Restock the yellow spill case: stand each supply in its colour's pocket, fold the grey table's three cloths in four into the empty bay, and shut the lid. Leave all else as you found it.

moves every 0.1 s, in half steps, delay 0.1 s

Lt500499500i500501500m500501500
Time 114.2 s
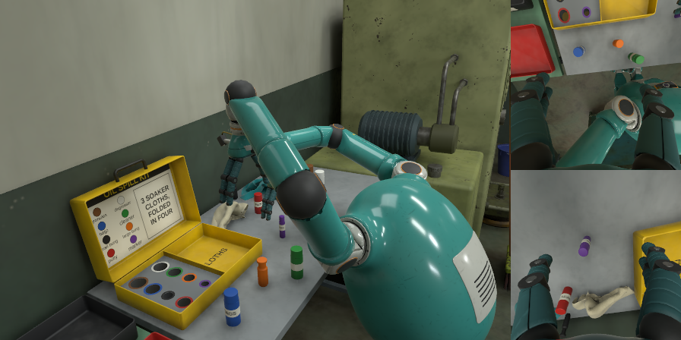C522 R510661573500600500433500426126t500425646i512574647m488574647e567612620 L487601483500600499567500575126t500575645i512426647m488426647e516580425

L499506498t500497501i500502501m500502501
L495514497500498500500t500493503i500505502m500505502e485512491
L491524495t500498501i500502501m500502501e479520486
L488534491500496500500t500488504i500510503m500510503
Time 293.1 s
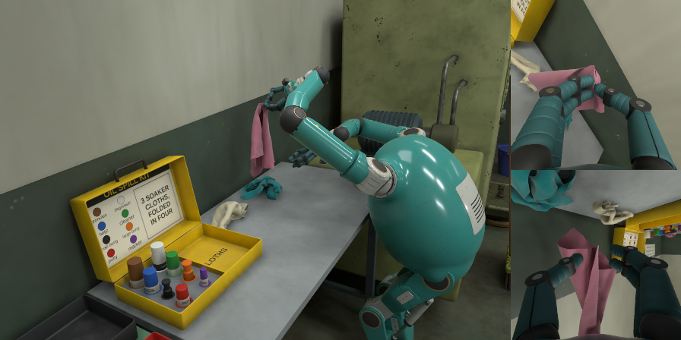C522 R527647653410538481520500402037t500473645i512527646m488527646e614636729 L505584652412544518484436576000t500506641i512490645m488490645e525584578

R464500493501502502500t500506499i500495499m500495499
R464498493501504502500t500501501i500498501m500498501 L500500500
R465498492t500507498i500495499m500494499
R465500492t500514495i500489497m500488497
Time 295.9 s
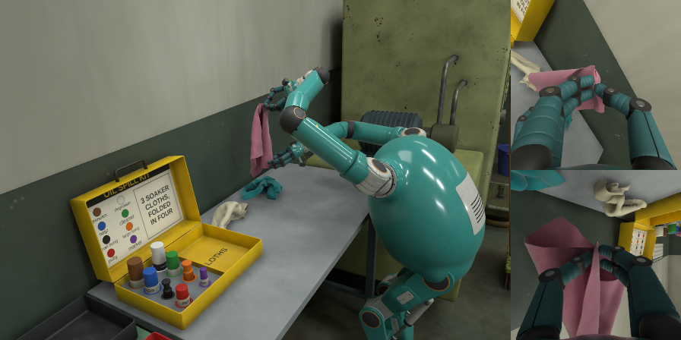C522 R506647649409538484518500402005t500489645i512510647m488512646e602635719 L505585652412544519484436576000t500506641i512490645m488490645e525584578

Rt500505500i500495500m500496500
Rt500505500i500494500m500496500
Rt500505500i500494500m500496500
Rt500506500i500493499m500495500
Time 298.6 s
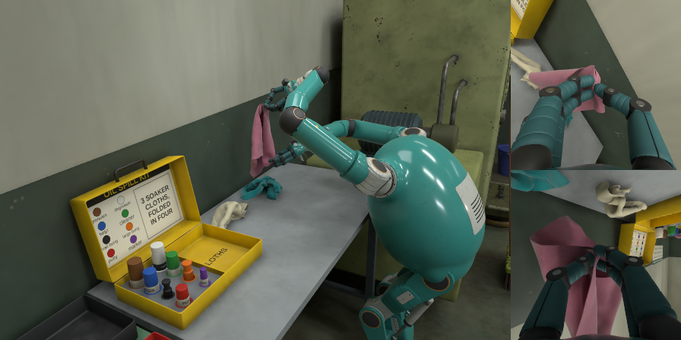C522 R509646652410541485518504402000t500495646i512505648m488504646e605632722 L506585651414547521484435575000t500506641i512490645m488490645e524584576

R531482526512498493500 L510506490505506491500
R531484526512496493500 L509504488505506491500
R533484525513496494500 L507504489505506491500
R531482526513498494500 L508506491505506491500
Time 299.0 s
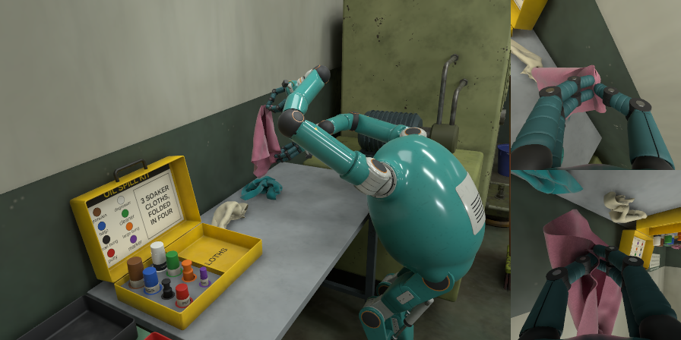C522 R515642657412546487521512403000t500495646i512504648m488504646e611625726 L507586649418551526483434573000t500506641i512490645m488490645e523586573

R531482526514498492500e529458510 L510506490505506491500
R531482526514498492500 L509506488507506492500
R533484525513498494500 L507508489507506492500
R531484526512498493500 L508508491505508491500
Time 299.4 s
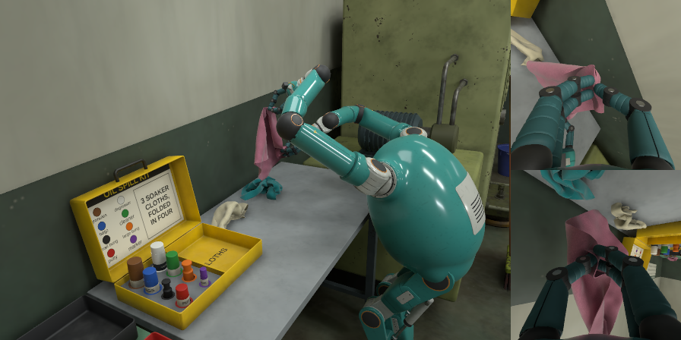C522 R522639663415551491523521405000t500495646i512504648m488504646e618618729 L509587647423554533482431570000t500506641i512490645m488490645e521587568

R531482526514496492500 L508506491505506491500
R531480524515496493500 L510508490505506491500
R531480524515498493500 L508510491505506491500
R531480524517498492500 L507510489505506491500
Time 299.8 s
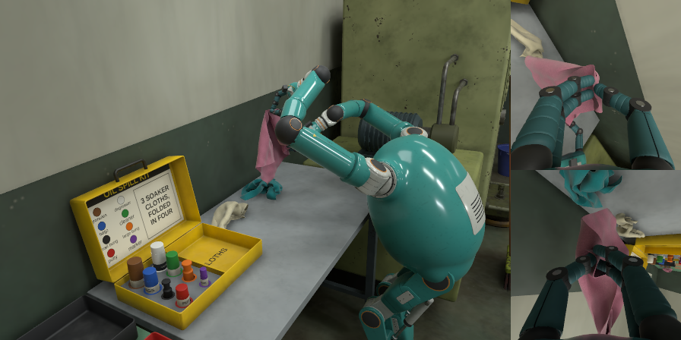C522 R530634670418557495527531409000t500495646i512504648m488504646e624612731 L512590645429558539480430568000t500506641i512490645m488490645e520589564

R530478522515496490500 L508510491505506491500
R529478520515496490500 L510508490505506491500
R526478520517496492500 L510510490505506491500
R525478519517496492500 L508512491505506491500
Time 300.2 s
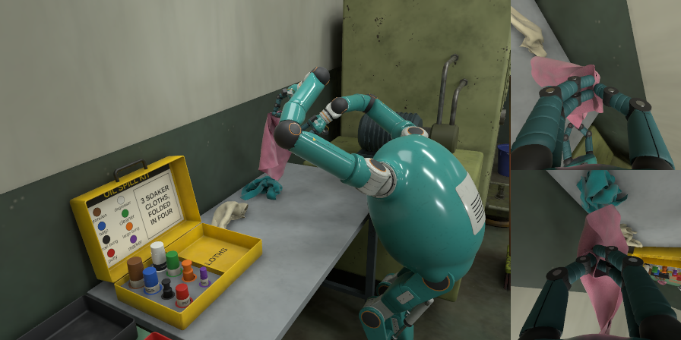C522 R536630674421562499531539413000t500495646i512504648m488504646e630607731 L514591643434561544478428566000t500506641i512490645m488490645e519592559

R525478519514494492500 L510512490503506490500
R524478514514494492500 L509514488501506489500
R524478514515494490500 L510516490500504487500
R521478514515494490500 L511516489499504488500
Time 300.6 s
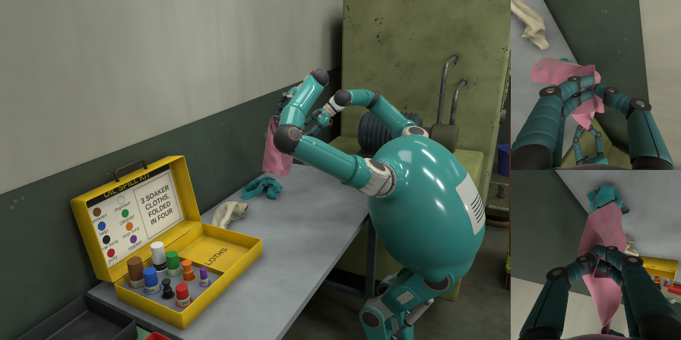C522 R542625678425566503537546419000t500495646i512504648m488504646e634603731 L516595641441565549475429566000t500506641i512490645m488490645e518594556

R520478512514494492500 L511516489499504488500
R520478512514494492500 L510518490499504488500
R520478512515494490500e512478493 L511518491499504488500
R519478511515494490500 L511518491499506488500e501506479
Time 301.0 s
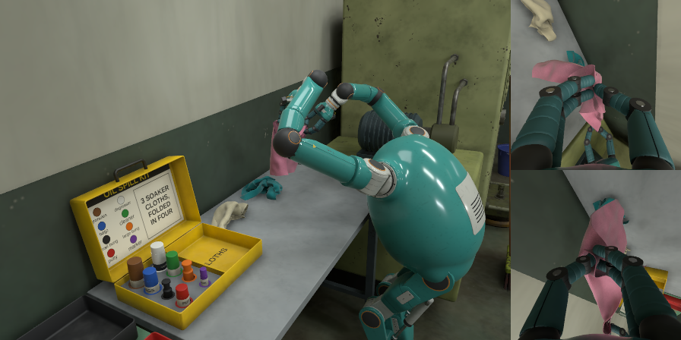C522 R547621681430571507544552427000t500495646i512504648m488504646e636599730 L518599638449570549471432567000t500506641i512490645m488490645e518596553

R520478509515494490500 L511520489499506488500
R519478508514494492500 L511520489500504487500
R517478509514494492500 L511522491500504487500
R517478509515494490500 L511522491499504488500t500478486
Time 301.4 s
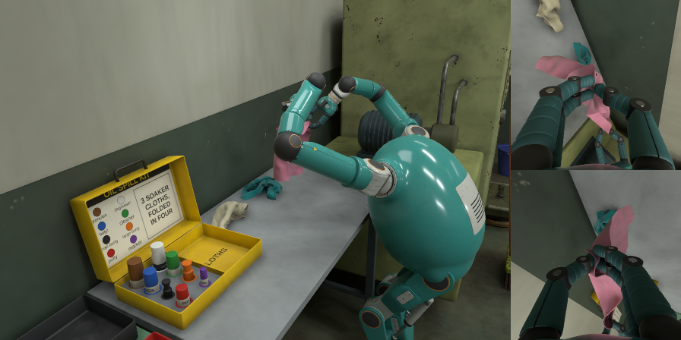C522 R551616683434574512551556435000t500495646i512504647m488504646e638595728 L521603636457575551468435568000t500506641i512490645m488490645e518598548

R516478508514494492500 L511522491499504488500
R515480506512496493500 L508520491500504490500
R513486507511496494500 L507516492499504493500
R508490504509496495500 L505512496499502496500
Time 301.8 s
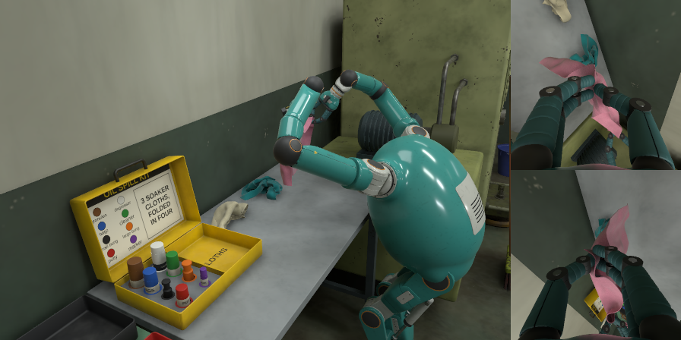C522 R555611685438576517557559443000t500495646i512503647m488504646e638592727 L524608634465578552465438570000t500505641i512490645m488490645e518600545

R505492503 L503508498499502496500
R503496500502500499500 L502504499
hold
R500500500
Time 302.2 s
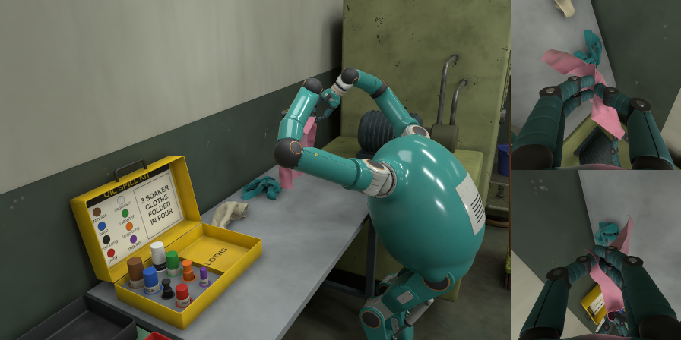C522 R556610685439577519559560446000t500496646i512503647m488504646e638592726 L524609634467579552464439571000t500505641i512490645m488490645e518600544

hold
hold
hold
hold
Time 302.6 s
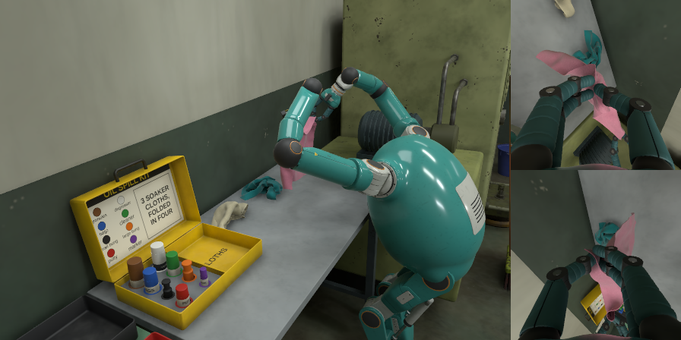C522 R556610685439577519559560446000t500496646i512503647m488504646e638592726 L524609634467579552464439571000t500505641i512490645m488490645e518600544

hold
hold
hold
hold
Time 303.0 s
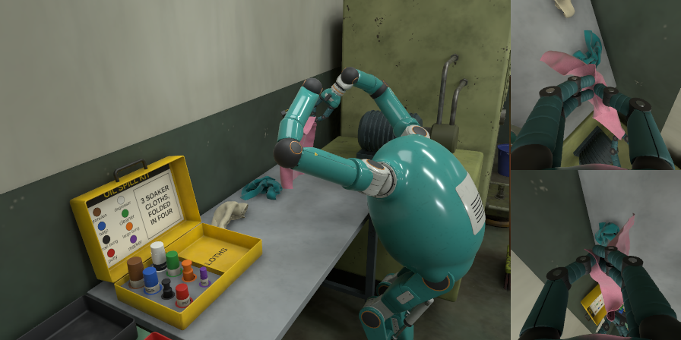C522 R556610685439577519559560446000t500496646i512503647m488504646e638592726 L524609634467579552464439571000t500505641i512490645m488490645e518600544

hold
hold
hold
hold
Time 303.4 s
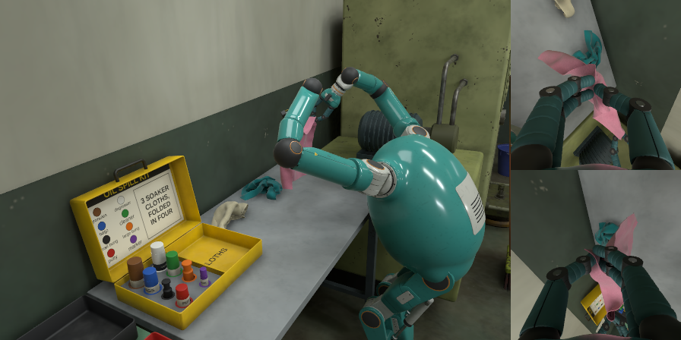C522 R556610685439577519559560446000t500496646i512503647m488504646e638592726 L524609634467579552464439571000t500505641i512490645m488490645e518600544

hold
hold
hold
hold
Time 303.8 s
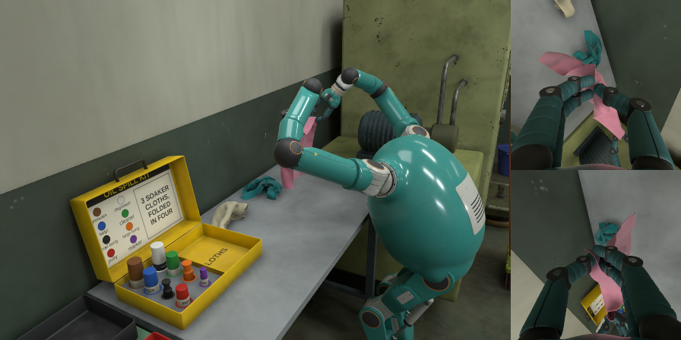C522 R556610685439577519559560446000t500496646i512503647m488504646e638592726 L524609634467579552464439571000t500505641i512490645m488490645e518600544

hold
hold
hold
hold
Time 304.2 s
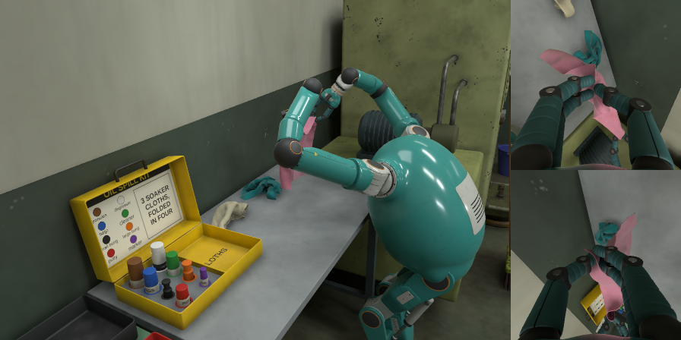C522 R556610685439577519559560446000t500496646i512503647m488504646e638592726 L524609634467579552464439571000t500505641i512490645m488490645e518600544

hold
hold
hold
hold
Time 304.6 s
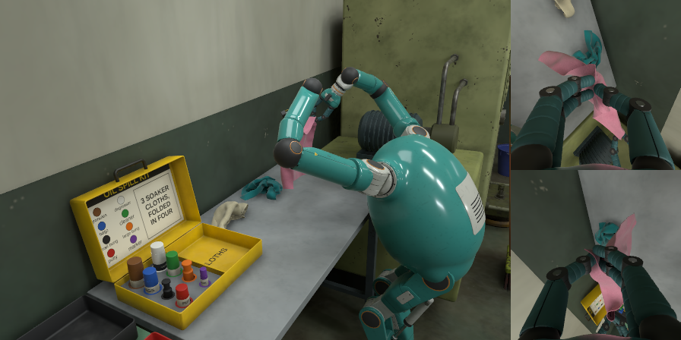C522 R556610685439577519559560446000t500496646i512503647m488504646e638592726 L524609634467579552464439571000t500505641i512490645m488490645e518600544

hold
hold
B494500502
B481499506
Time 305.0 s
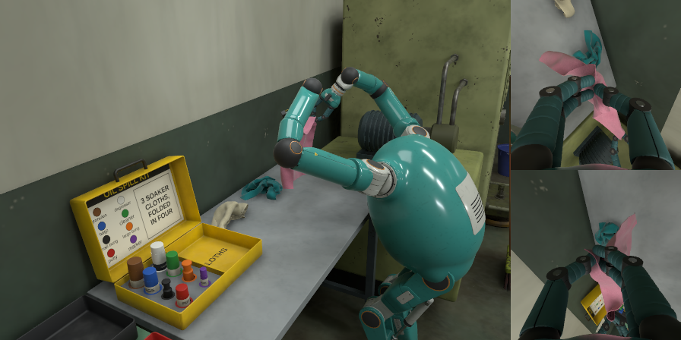C522 R556610685439577519559560446000t500496646i512503647m488504646e639592726 L524609634467579552464439571000t500505641i512490645m488490645e519600543

B465498512
B453497516
B449496517
L503498498501498502500 B453497515
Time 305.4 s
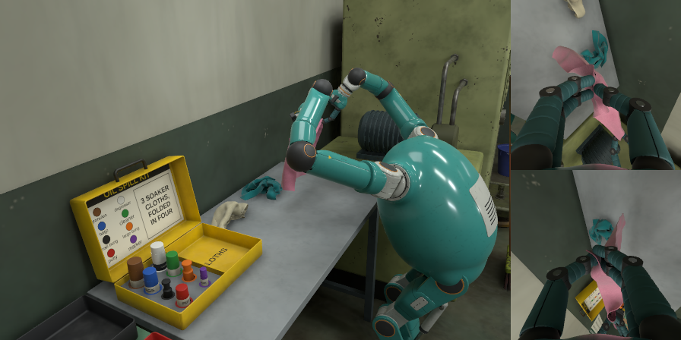C522 R566610673438577516561560448000t500496646i512503647m488504646e648592716 L537609620465579550462439569000t500505641i512490645m488490645e537600528

B464498512
R494504505 B481499507
hold
hold
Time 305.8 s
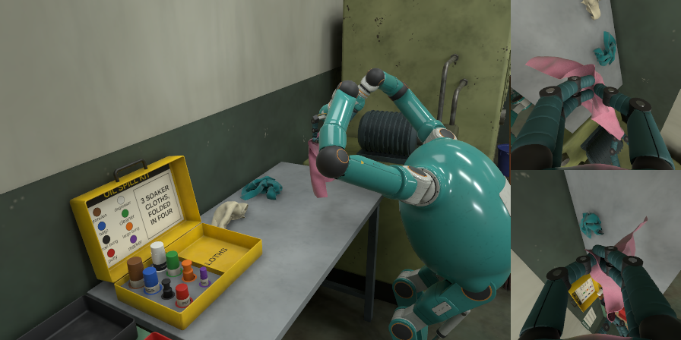C522 R576609662438577515562560450000t500496646i512503647m488504646e654592710 L548609609462578550459438567000t500505641i512490645m488490645e547600520

L494504505
hold
hold
hold
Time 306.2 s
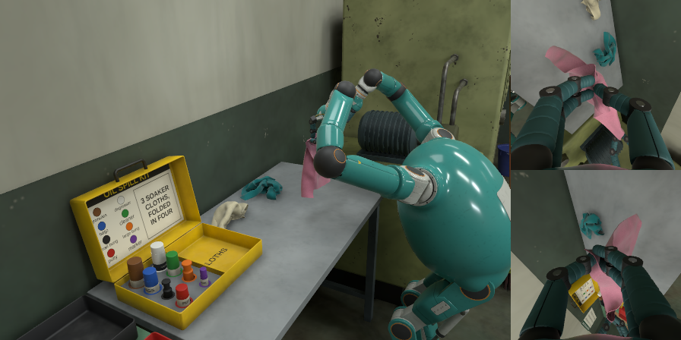C522 R575610664438577515562560450000t500496646i512503647m488504646e654592710 L547609610463579549459438567000t500505641i512490645m488490645e546600520

hold
hold
hold
hold
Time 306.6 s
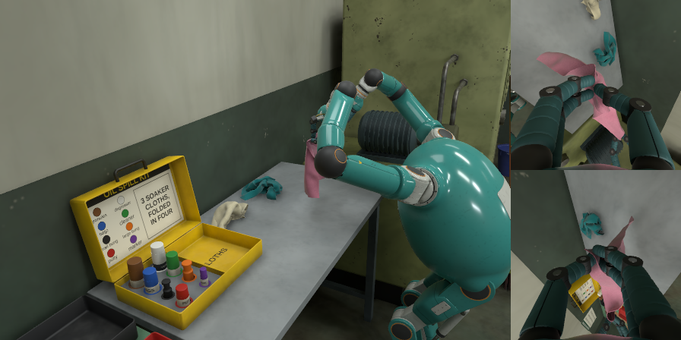C522 R575610664438577515562560450000t500496646i512503647m488504646e654592710 L547609610463579549459439567000t500505641i512490645m488490645e546600520

hold
hold
hold
hold
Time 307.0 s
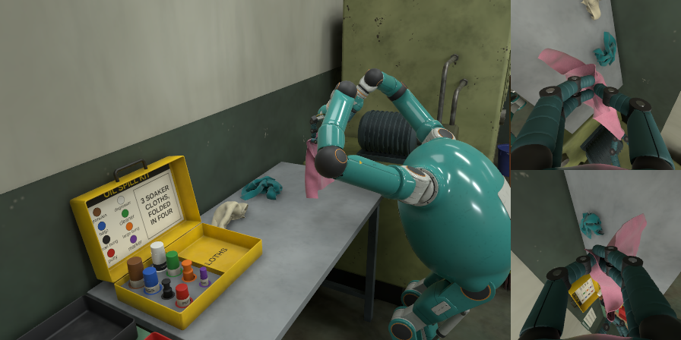C522 R575610664438577515562560450000t500496646i512503647m488504646e654592710 L547609610463579549459438567000t500505641i512490645m488490645e546600520

hold
hold
hold
hold
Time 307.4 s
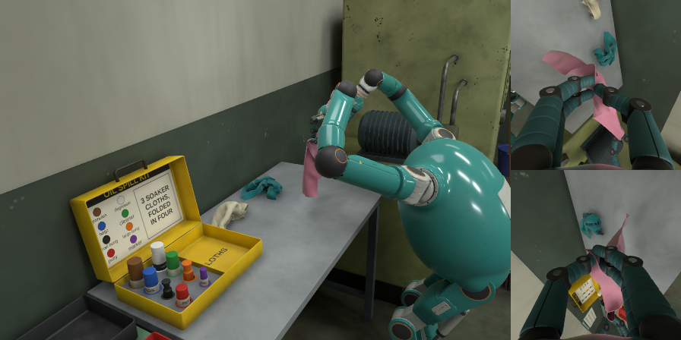C522 R575610664438577515562560450000t500496646i512503647m488504646e654592710 L547609610463579549459438567000t500505641i512490645m488490645e546600520

hold
hold
hold
hold
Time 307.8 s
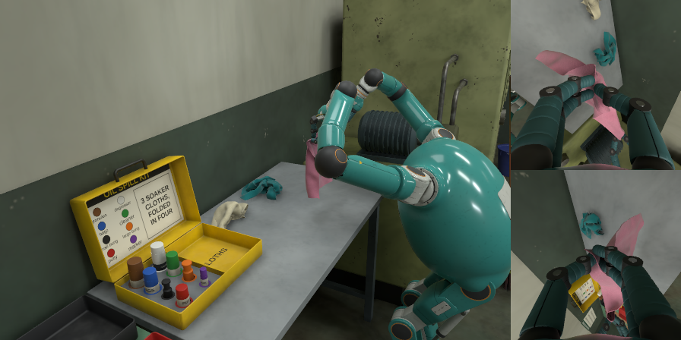C522 R575610664438577515562560450000t500496646i512503647m488504646e654592710 L547609610463579549459438567000t500505641i512490645m488490645e546600520

hold
hold
hold
hold
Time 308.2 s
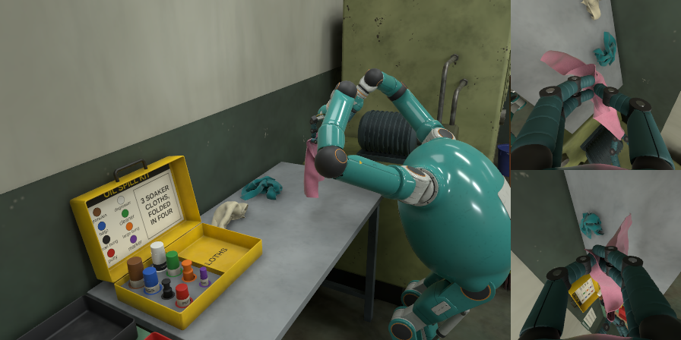C522 R575610664438577515562560450000t500496646i512503647m488504646e654592710 L547609610463579549459438567000t500505641i512490645m488490645e546600520

hold
hold
hold
hold
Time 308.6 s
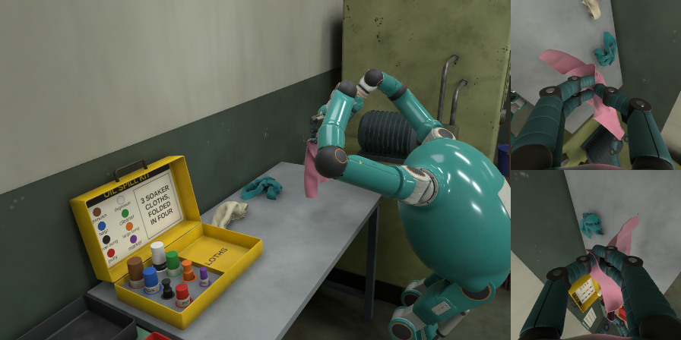C522 R575610664438577515562560450000t500496646i512503647m488504646e654592710 L547609610463579549459438567000t500505641i512490645m488490645e546600520

hold
hold
hold
hold
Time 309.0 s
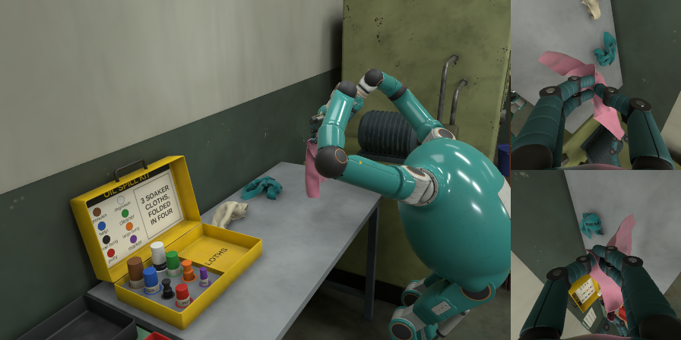C522 R575610664438577515562560450000t500496646i512503647m488504646e654592710 L547609610463579549459438567000t500505641i512490645m488490645e546600520

hold
hold
hold
hold
